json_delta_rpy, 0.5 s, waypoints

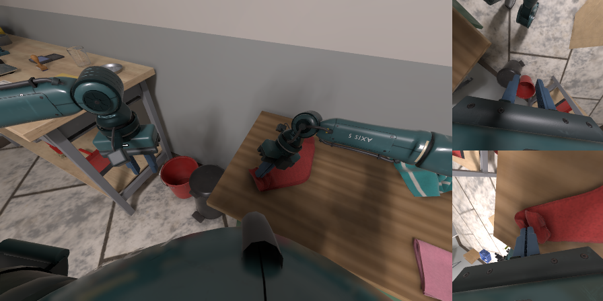R 439 -51 843, -14 42 -90, 27 -86 -44, 2. L 334 252 949, 0 0 -100, -27 96 0, 34. Base. Camera 108 12 1294, 67 10 -73, 15 -99 0

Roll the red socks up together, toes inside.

{"right": {"position": {"x": 14.1, "y": -42.2, "z": -15.3}, "rotation": {"roll": 23.2, "pitch": 6.7, "yaw": 0.9}, "grip": 0.00}, "left": {"position": {"x": 0.0, "y": 0.1, "z": -0.2}}, "base": {"forward": 0.0, "left": 0.2, "turn_left": 0.0}}
